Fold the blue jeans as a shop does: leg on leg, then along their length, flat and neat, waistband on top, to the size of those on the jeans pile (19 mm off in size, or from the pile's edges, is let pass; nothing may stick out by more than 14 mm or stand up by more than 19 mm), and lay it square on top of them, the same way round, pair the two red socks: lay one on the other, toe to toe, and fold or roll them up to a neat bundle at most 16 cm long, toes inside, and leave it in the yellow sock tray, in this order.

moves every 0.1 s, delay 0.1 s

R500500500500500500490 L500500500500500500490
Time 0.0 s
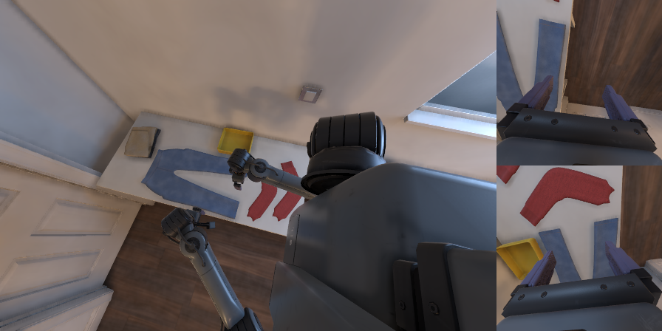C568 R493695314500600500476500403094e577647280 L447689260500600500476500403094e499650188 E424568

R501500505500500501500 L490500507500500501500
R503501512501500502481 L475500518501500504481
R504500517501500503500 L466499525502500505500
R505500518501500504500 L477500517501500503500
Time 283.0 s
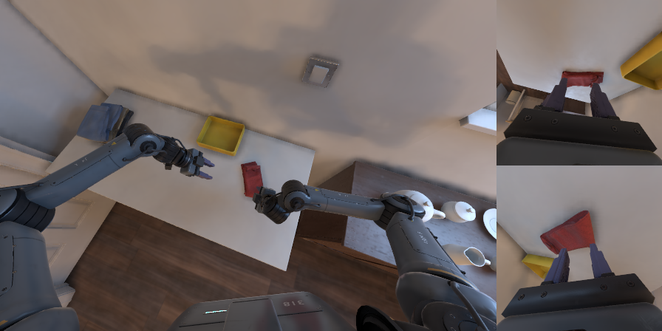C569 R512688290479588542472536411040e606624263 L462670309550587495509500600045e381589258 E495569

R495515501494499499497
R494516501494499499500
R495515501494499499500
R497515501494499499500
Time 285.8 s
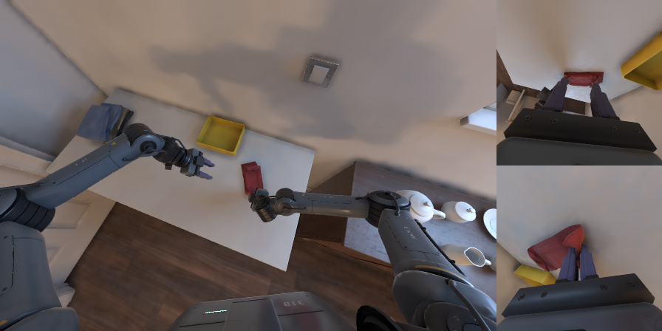C569 R509705294485587546471541413011e601625266 L462670309550587496509500600045e381589258 E495569

hold
hold
R500500500500500500497
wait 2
R500500501500500500497
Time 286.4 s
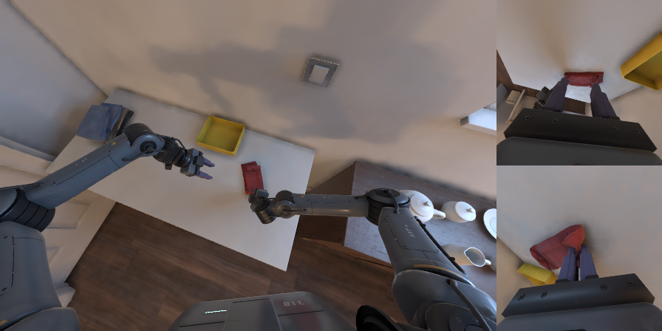C569 R510705294486586549471543415011e600624267 L462670309550587495509500600045e381589258 E495569

hold
hold
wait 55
R499498500499500500500
R499494500498499500500
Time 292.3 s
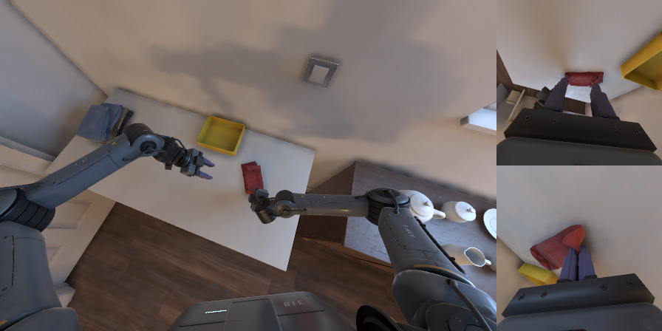C569 R510705294486586549471544415008e600624267 L462670309550587495509500600045e381589258 E495569

R500490500496498501500
R500488502495497501500
R500486505493495501500
R498485506492493501500
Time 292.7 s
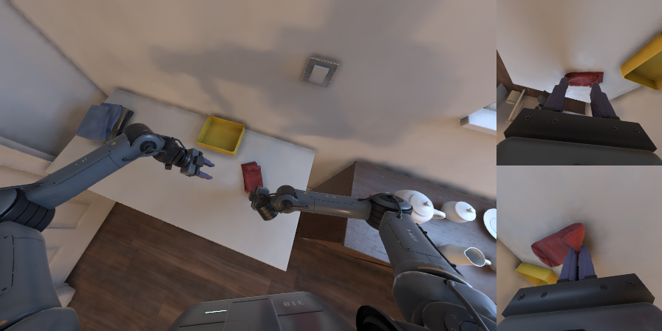C569 R509701295484589544473539412008e602627263 L462670309550587495509500600045e381589258 E495569

R500490504
R500497501498499500500
hold
R500501500500500500500
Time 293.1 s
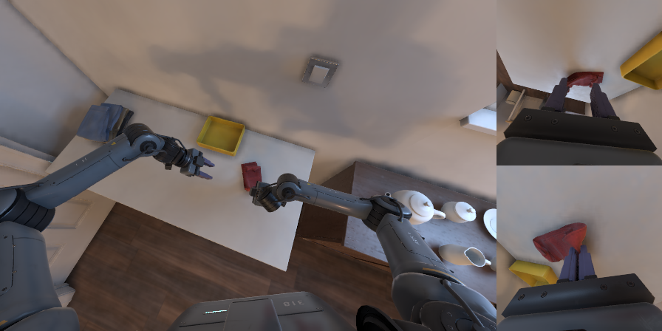C569 R509697296481591536478531408008e601628262 L462670309550587496509500600045e381589258 E495569

R500500501
hold
hold
R500499500
R499495502498497501500
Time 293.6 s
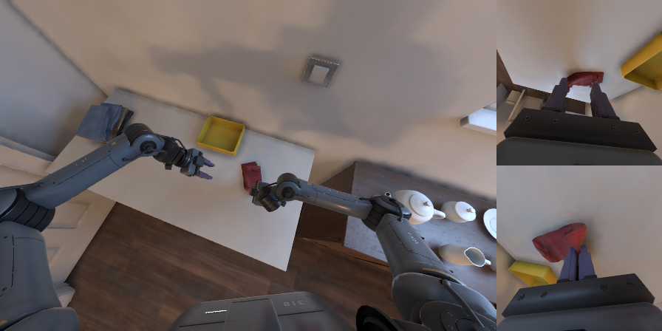C569 R509697296481591536478531408008e601628262 L462670309550587495509500600045e381589258 E495569

R499491505496495501500
R500490507495495501500
R499490507495495501500
R499491507495494501500
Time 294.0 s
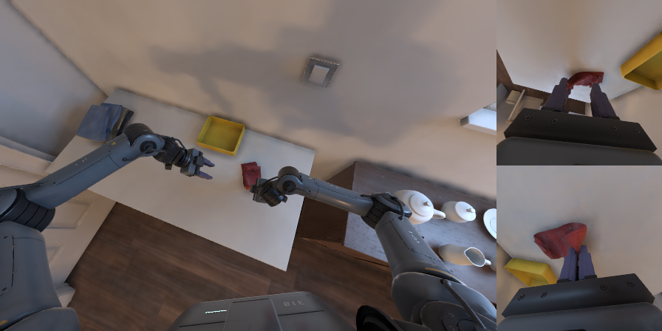C569 R509694298477593530483526405008e600627264 L462670309550587496509500600045e381589258 E495569

R498491508495494501500
R498492508495494501500
R498492509494493501500
R499492510494493501500
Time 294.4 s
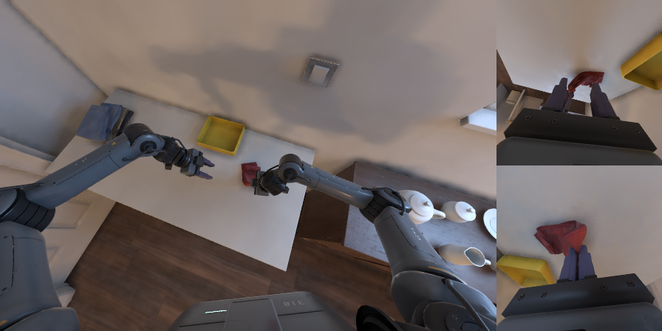C569 R508690302473594521492519402008e599624268 L462670309550587496509500600045e381589258 E495569

R499491512495493501500
R498493511494492501500e495485516
R497494511494492501500e495480519
R498495513495493501500e494480518
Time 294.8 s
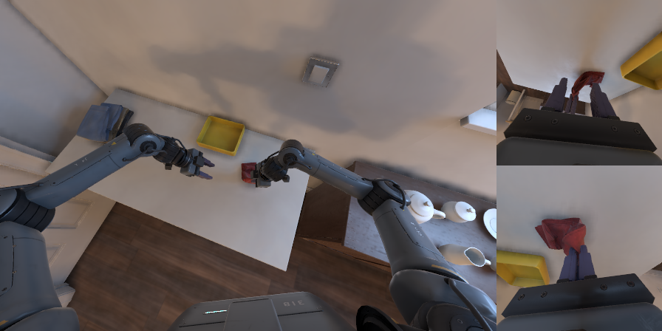C569 R508686306470595509503510401008e596620274 L462670309550587495509500600045e381589258 E495569

R499497512495493501500e493482516
R499499511495493500500e491485515
R498500512495492500500e488487514
R498500512495492500500e487486513
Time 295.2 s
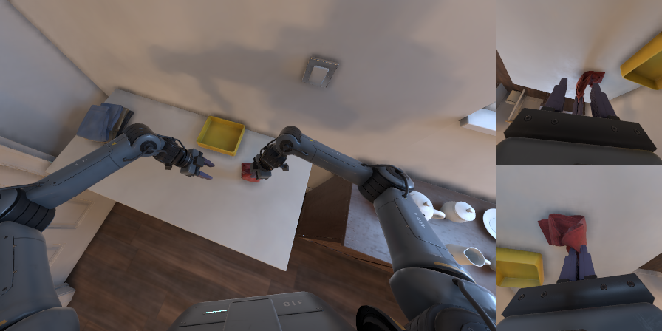C569 R507685312469595498514502401008e593612281 L462670309550587495509500600045e381589258 E495569

R498500513496492500500e486487512
R498501512496492500500e484487512
R498502511496493500500e483484513
R498502512496493500500e481484512
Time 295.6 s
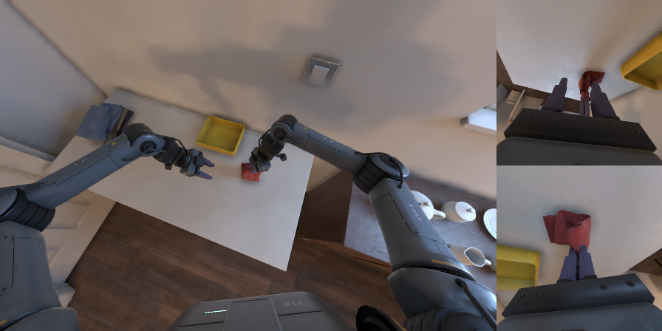C569 R506685317470594487526495404008e586606287 L462670309550587495509500600045e381589258 E495569

R498502512496492500500e478487510
R498502510497493500500e479490508
R499503510498494500500e480491507
R499506509498494501500e480493506
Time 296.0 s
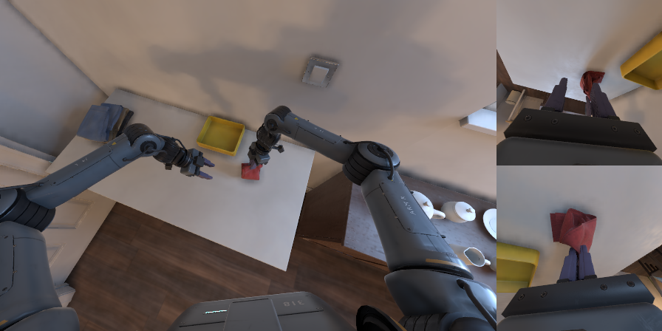C569 R505686322472593478537490408008e577600291 L462670309550587496509500600045e382589258 E495569

R499506509498493501500e477493505
R499507508498493500500e475493503
R498507508499494500500e475494503
R499507507500496500500
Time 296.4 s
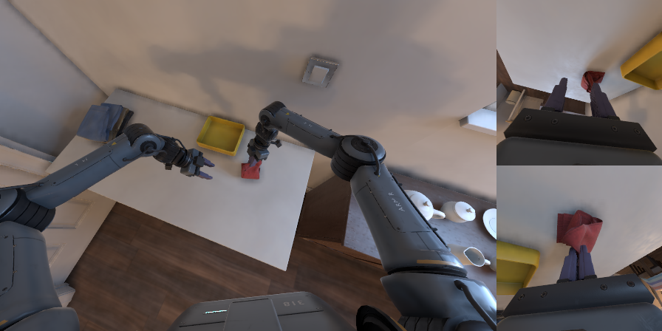C569 R504689326473592472546487412008e567597294 L462670309550587495509500600045e381589258 E495569

R500506506500497500500
R500507504500497500500
R499507504500497501500
R499504502500498501500
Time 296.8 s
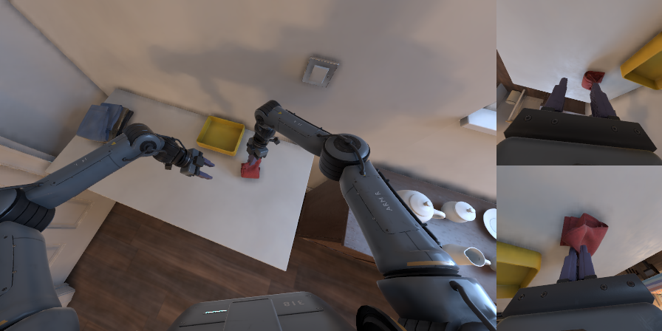C569 R504692329475592470551487415008e559596294 L462670309550587495509500600045e381589258 E495569

R500501501500499500500
hold
hold
hold
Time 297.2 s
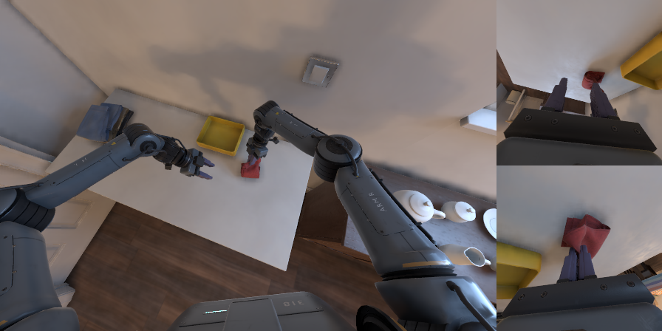C569 R504693329474592470553487416008e555596293 L462670309550587495509500600045e381589258 E495569

R498502501500502500500
R497504503501503500500
R497505504501503500500
R498504504501504500500
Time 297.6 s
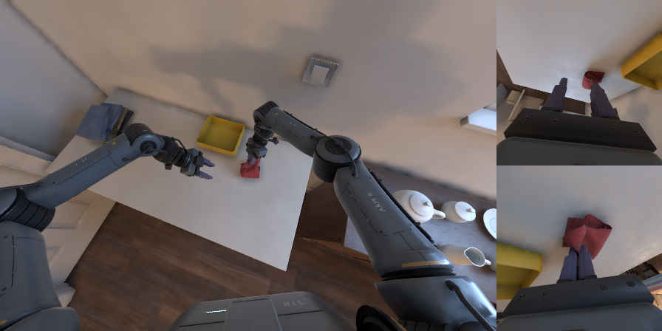C569 R503694330474592471551488415008e555597293 L462670309550587495509500600045e381589258 E495569

R498504503501503500500
R499505503501502500500
R497505502501502500500
R498505502501503500500
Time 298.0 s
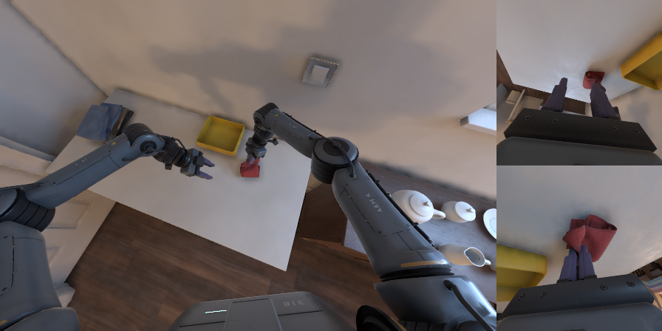C569 R502696332472592473547489413008e554598292 L462670309550587495509500600045e381589258 E495569

R499503502501503500500
R499502502501502500505
hold
R500500501500500500511
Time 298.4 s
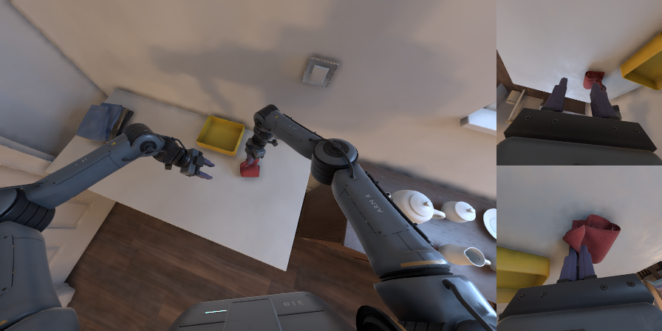C569 R502697332472593476544490411008e554599292 L462670309550587495509500600045e381589258 E495569

R500500502501501500500
R500499503502501501508
R500499503502501501500
R499499503502501501500
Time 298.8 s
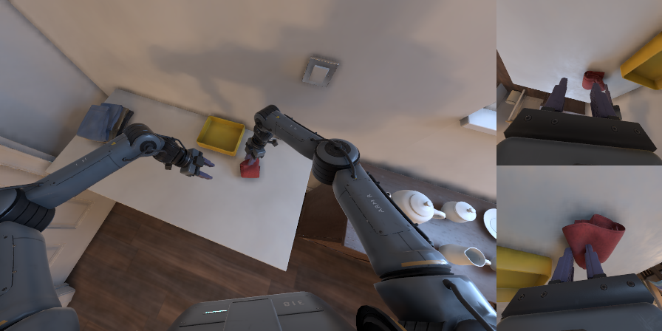C569 R502697333471593477543492410027e556599292 L462670309550587495509500600045e381589258 E495569

R499498503503501501500
R500498505504501501500
R500497506503501502500
R500496506503502502500
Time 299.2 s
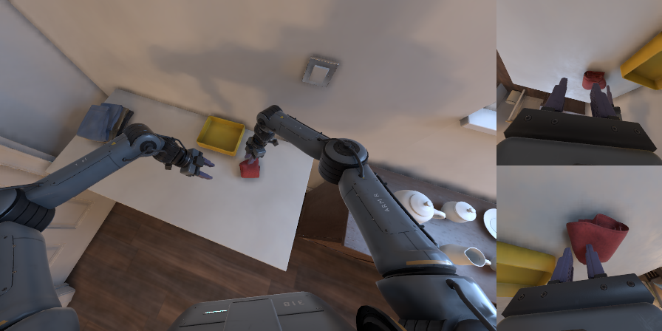C569 R501697335469594482542496409027e561600293 L462670309550587495509500600045e381589258 E495569

R499495506504502502500
R501495505504502502503
R501493504504502501500
R501492502504502501504
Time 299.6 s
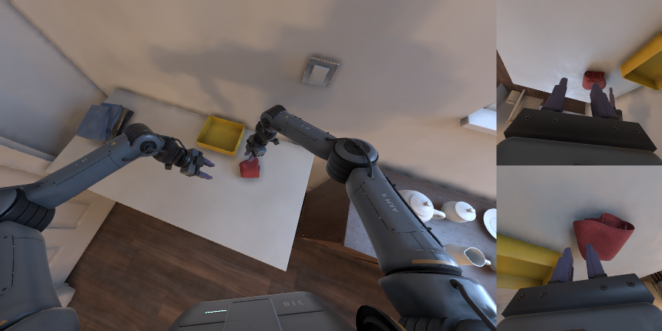C569 R501695338466593488539503408027e567600293 L462670309550587495509500600045e381589258 E495569

R501490502504503502500
R502489501504503502500
R502488501504503501500
R502488500504502501507
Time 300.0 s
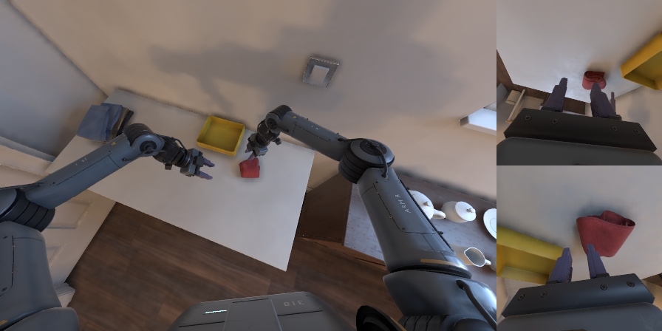C569 R502690338464593496535509407031e576599292 L462670309550587495509500600045e381589258 E495569

R503489499502499501500
R504490498501497501506
R505490497501495501500
R508490495501495500505
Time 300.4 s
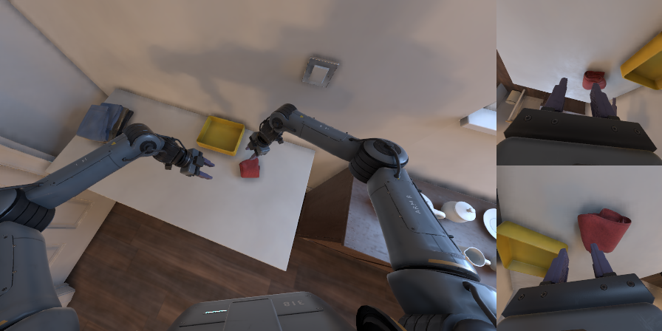C569 R503685338462593499535514407044e582598292 L462670309550587495509500600045e381589258 E495569

R509490493501495500500
R510490493500495500506
R512490492500495500500
R513490490501495500506
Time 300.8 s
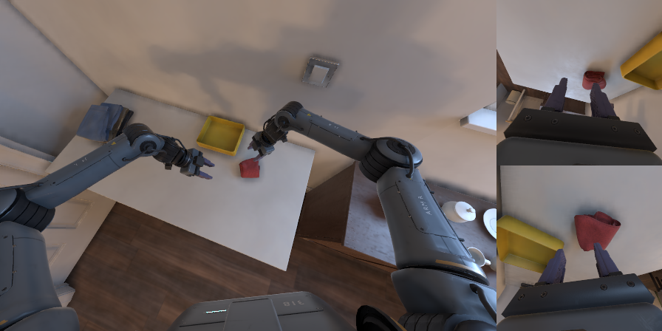C569 R507681335462593498542515411055e587595291 L462670309550587495509500600045e381589258 E495569

R514491488501494500500
R513491489500495501500
R508494494500497501500
hold
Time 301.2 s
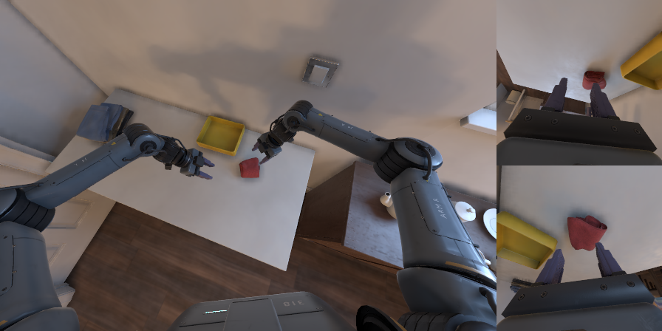C569 R513676331462592496549516415061e595593289 L462670309550587495509500600045e381589258 E495569

hold
hold
hold
R501500500
R502500500 B500500502
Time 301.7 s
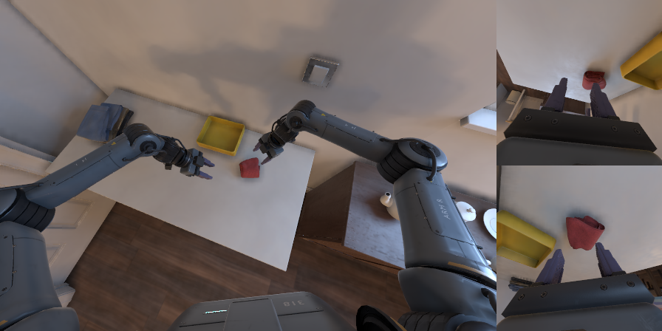C569 R514676330462592495550516415061e596593289 L462670309550587495509500600045e381589258 E495569

R504500500500501500500 B500500504
R506500499500502500500 B500500506
R508500499500502500500 B500500508
R509500499500502500500 B500500510
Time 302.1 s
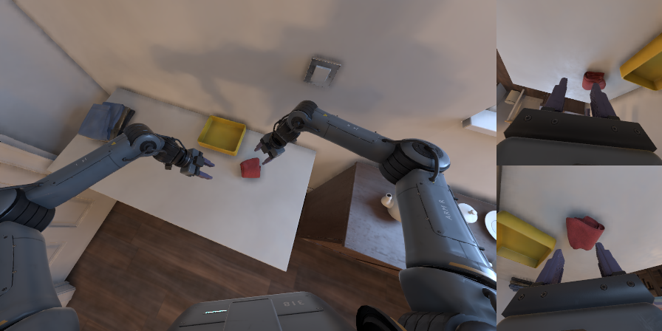C569 R516676330462592496549516414061e598593288 L462670309550587495509500600045e381589258 E495569

R511500499500502500500 B500500512
R513500498500503500500 B500500514
R514500498500503500500 B500500516
R515501498500503500500 B500500517
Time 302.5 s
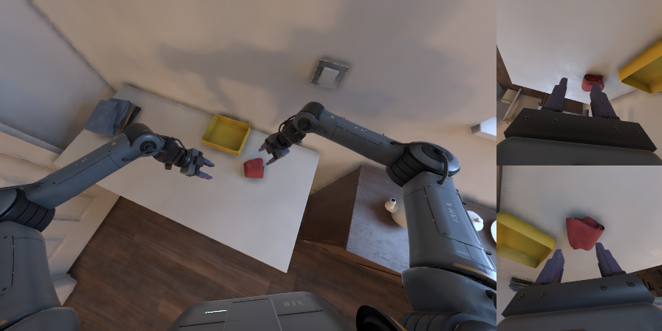C569 R521676330462592498546517413061e602593286 L462670309550587496509500600045e381589258 E495569

R517500498500504500500 B500500518
R518500497500504500500 B500500519
R519500497500504500500 B500500521
R519500496500504500500 B500500522
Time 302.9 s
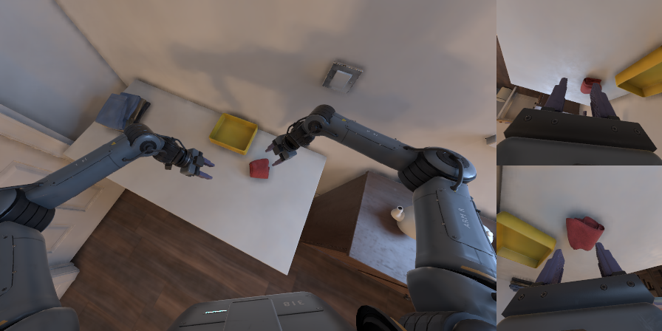C569 R528676329462592500541517410061e609593282 L462670309550587496509500600045e381589258 E495569

R520500495500505500500e516494491 B500500522
R521500495500505500500e517494489 B500500522
R521499495500504500500 B500500523
R521501494499504500500 B500500523
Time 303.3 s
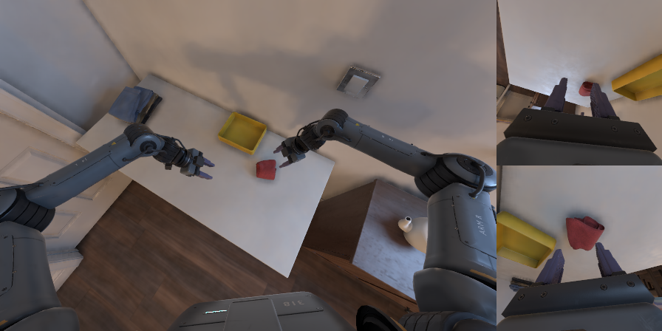C569 R537676327462592503534517408061e616591278 L462670309550587496509500600045e381589258 E495569

R520500494500505500500 B500500523
R520500494500505500500 B500500523
R520500493500504500500 B500500523
R519500493500504500500 B500500522
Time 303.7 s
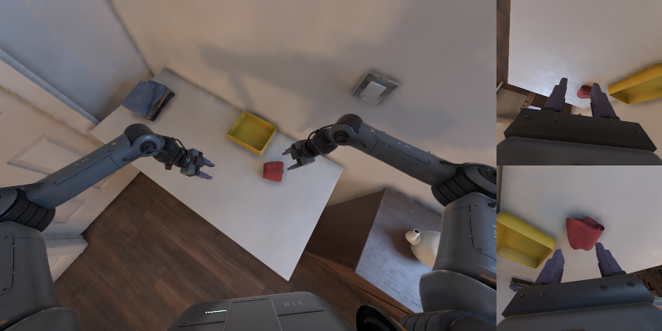C569 R546676324462593505527516405061e624590272 L462670309550587496509500600045e381589258 E495569

R518500493500504500500 B500500521
R517500493500504500500 B500500520
R516500494500504500500 B500500519
R515500494500504500500 B500500517
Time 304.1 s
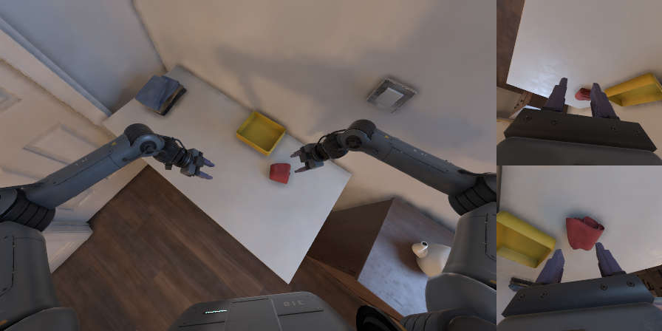C569 R555676321463593507522516404061e630589265 L462670309550587496509500600045e381589258 E495569

R514500494500503500500 B500500516
R512500494500503500500 B500500515
R511500495500503500500 B500500513
R509500496500502500500 B500500511
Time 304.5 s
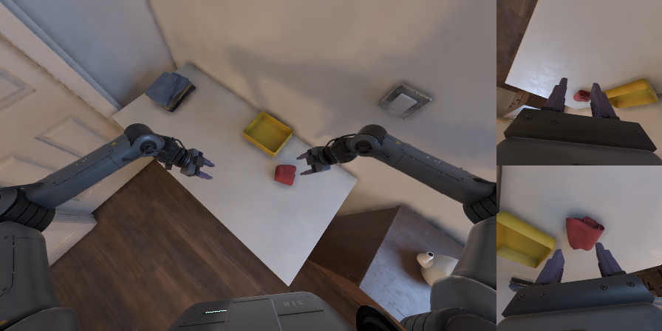C569 R561676318463593510516516403061e634588260 L462670309550587496509500600045e381589258 E495569

R507500497 B500500509
R505500498500501500500 B500500507
R504500498 B500500505
R503500499500501500500 B500500503
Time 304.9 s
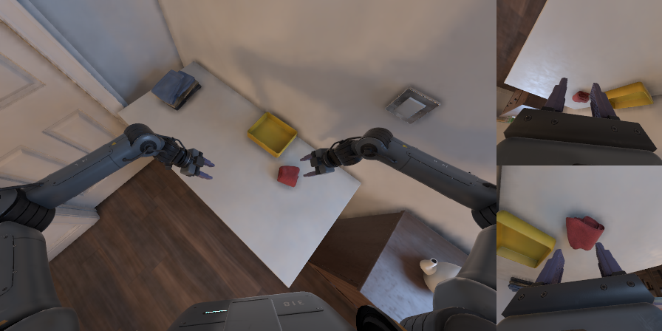C569 R564676317464593510514516402061e636587257 L462670309550587496509500600045e381589258 E495569

hold
R500500500
hold
hold
R493501495502505498500
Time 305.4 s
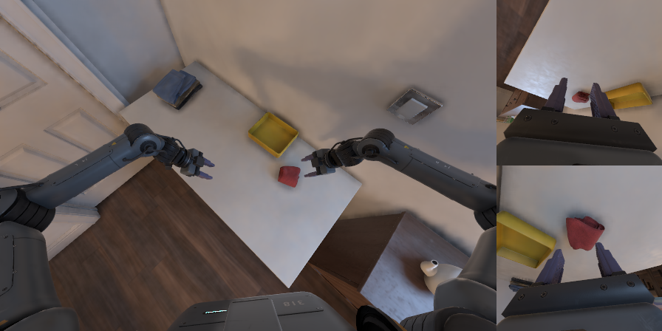C569 R565676316464593511513516402061e636587257 L462670309550587495509500600045e381589258 E495569

R485502490503510496500
R483503488503511496500
R484503490504511496500
R486504492504512496500
